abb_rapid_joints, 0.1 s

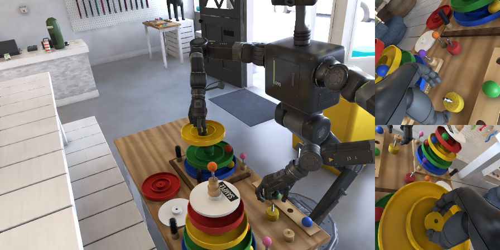R joints 99 55 -106 119 81 -42 10, 417 -123 209, 1 0 -100, 53 85 0, 30, tips 15 23 124, 24 68 125, 6 69 125, -10 43 56, -22 42 51. L joints 22 79 -48 126 55 -38 15, 351 272 92, 0 -1 -100, -80 60 -1, 56, tips 14 -11 124, 24 -82 125, 7 -83 125, -10 -40 66, -22 -39 60. Torso joints 288. Base. Camera 890 880 845, -33 -81 -48, -90 42 -10
T_ROB_R: MoveAbsJ [98.7,54.7,-105.9,119.5,81.4,-42.1,9.8], vmax, fine, tool0;
T_ROB_R: g_MoveTo 30.4;
T_ROB_R: Set_thumb [15.0,23.3,124.0];
T_ROB_R: Set_index [24.3,68.3,125.2];
T_ROB_R: Set_middle [5.6,68.9,125.1];
T_ROB_R: Set_ring [-10.4,43.2,55.6];
T_ROB_R: Set_little [-22.1,42.1,50.7];
T_ROB_L: MoveAbsJ [21.5,78.6,-47.7,125.7,55.0,-37.7,14.5], vmax, fine, tool0;
T_ROB_L: g_MoveTo 56.0;
T_ROB_L: Set_thumb [14.5,-11.2,124.4];
T_ROB_L: Set_index [23.9,-81.8,125.2];
T_ROB_L: Set_middle [6.7,-82.6,125.3];
T_ROB_L: Set_ring [-9.7,-39.9,66.0];
T_ROB_L: Set_little [-21.5,-38.7,59.7];
Set_torso [288.2];
Set_base [0.0,0.0,0.0];

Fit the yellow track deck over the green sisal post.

T_ROB_R: MoveAbsJ [96.0,53.6,-106.6,121.1,77.9,-40.5,11.1], vmax, fine, tool0;
T_ROB_R: g_MoveTo 15.5;
T_ROB_R: Set_thumb [16.4,45.3,118.0];
T_ROB_R: Set_index [22.9,58.4,122.8];
T_ROB_R: Set_middle [5.4,57.3,121.2];
T_ROB_R: Set_ring [-10.6,43.5,55.4];
T_ROB_R: Set_little [-21.6,42.1,50.7];
T_ROB_L: MoveAbsJ [20.8,78.5,-47.7,125.4,52.9,-37.6,16.4], vmax, fine, tool0;
T_ROB_L: g_MoveTo 56.2;
T_ROB_L: Set_thumb [14.6,-11.0,124.4];
T_ROB_L: Set_index [23.8,-82.0,125.2];
T_ROB_L: Set_middle [6.7,-82.7,125.3];
T_ROB_L: Set_ring [-9.8,-39.8,66.0];
T_ROB_L: Set_little [-21.3,-38.7,59.7];
Set_base [-0.1,0.1,0.0];
